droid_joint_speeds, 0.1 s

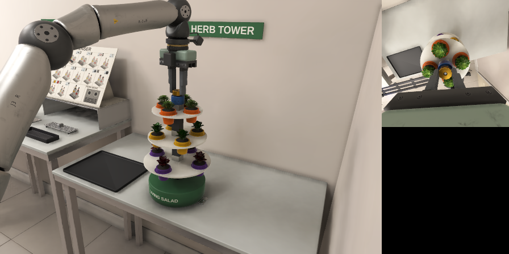R joints -23 43 -59 54 36 98 169, 638 -38 374, 1 0 -100, -19 -98 0, 31. Torso joints 437. Base. Camera -58 -470 560, 82 45 -35, 49 -87 2

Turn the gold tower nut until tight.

[-0.02, 0.00, -0.01, 0.01, -0.02, -0.02, 0.01, 0.62, 0.000, 0.000, 0.000, 0.00]
